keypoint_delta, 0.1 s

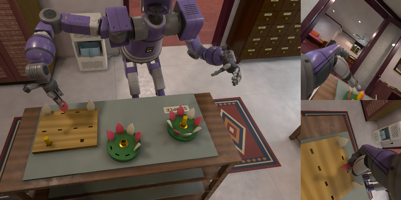R -416 789 680, 50 83 -25, -50 52 70, 0, tips 16 39 123, 24 54 125, 7 53 125, -10 42 58. L 383 666 772, -74 12 -66, -58 38 72, 96, tips 15 12 123, 21 -106 124, 4 -106 125, -13 -107 122. Base. Camera 1612, 2 74 67, 100 -3 0

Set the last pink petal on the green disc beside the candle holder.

R514500473510500522505500518t503532483i495481491m498483490r500501498 L500500500 B500500500
